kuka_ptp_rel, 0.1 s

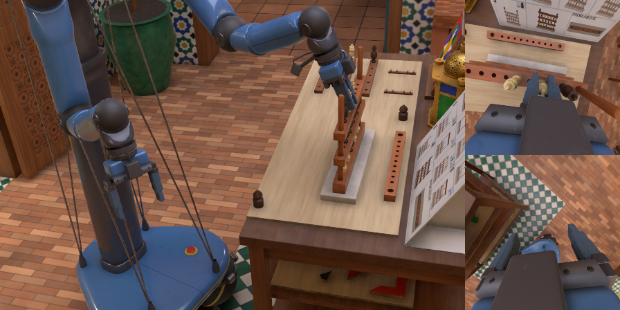R joints 23 -4 127 0 -106 0, 416 -358 968, 27 -11 -96, -39 -92 0, 94. L joints -14 46 70 -11 -97 26, 733 97 1083, 37 10 -92, 26 -96 0, 17. Torso joints 741. Base. Camera 1334 -1190 1890, -50 66 -55, 83 56 -8

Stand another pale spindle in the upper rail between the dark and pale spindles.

L: PTP_REL {A1 -0.02, A2 -0.01, A3 0.02, A4 -0.05, A5 0.03, A6 0.01}
L: GRIP(29.0)
